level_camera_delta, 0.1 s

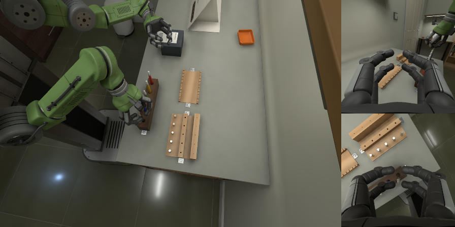R -137 564 216, 26 94 -22, -66 0 -75, 12, tips 18 -14 131, 18 14 130, -18 14 131, -18 -14 130. L -52 527 551, 44 0 -90, -90 0 -44, 18, tips 18 17 147, 18 -17 147, -18 -17 147, -18 17 146. Base. Camera 716, -4 93 37, 100 5 0

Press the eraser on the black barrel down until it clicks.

R500500500504500505501t500500500i500500500m500500500r500500500 L500500500500500500499t500500500i500500500m500500500r500500500 B500500500
